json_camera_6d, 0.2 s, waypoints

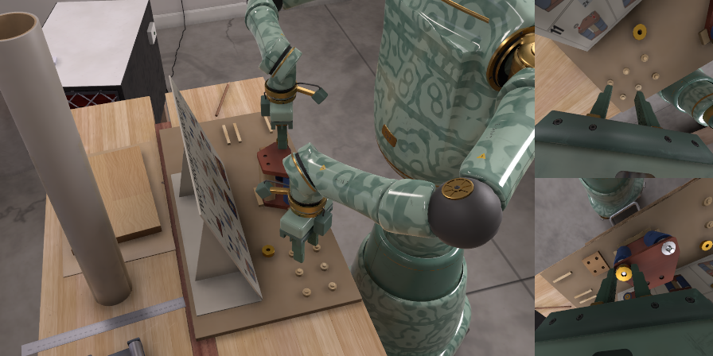R 35 -90 1253, 4 71 70, -1 70 -71, 26. L 76 136 1068, 3 72 69, 58 -58 57, 40. Base. Camera 959, -3 -72 -70
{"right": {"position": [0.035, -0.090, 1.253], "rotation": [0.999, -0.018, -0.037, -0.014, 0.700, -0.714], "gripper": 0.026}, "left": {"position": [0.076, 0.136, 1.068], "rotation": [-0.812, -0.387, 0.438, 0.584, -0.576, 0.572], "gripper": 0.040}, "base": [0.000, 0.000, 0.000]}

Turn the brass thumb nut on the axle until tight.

{"right": {"position": [0.035, -0.090, 1.253], "rotation": [0.999, -0.021, -0.034, -0.009, 0.699, -0.715], "gripper": 0.000}, "left": {"position": [0.076, 0.136, 1.068], "rotation": [-0.811, -0.387, 0.438, 0.584, -0.576, 0.572], "gripper": 0.040}, "base": [0.000, 0.000, 0.000]}
